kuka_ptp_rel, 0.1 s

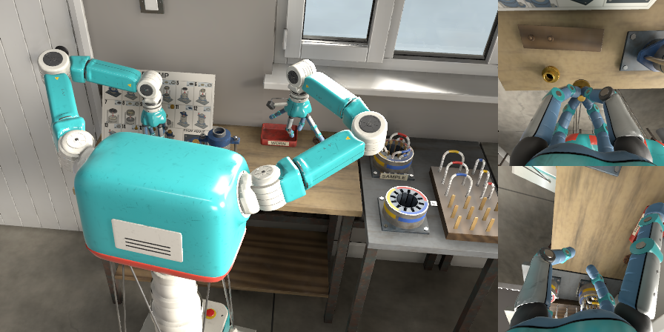R joints 94 74 -66 108 -73 98 -101, 438 -282 237, 1 1 -100, 92 -38 1, 28, tips 0 -21 124, 96 0 109, 0 21 123, -96 0 108. L joints 105 64 -84 127 -73 80 46, 355 176 167, -1 0 -100, 80 -60 -1, 5, tips 0 9 122, 8 0 122, 0 -10 122, -10 0 123. Torso joints 324. Camera -933 -469 1247, 74 18 -65, 25 -97 2

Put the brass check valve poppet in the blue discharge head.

R: GRIP(28.1)
L: PTP_REL {A1 1.86, A2 -4.28, A3 0.64, A4 -4.41, A5 1.59, A6 1.07, A7 0.42}
L: GRIP(0.0)
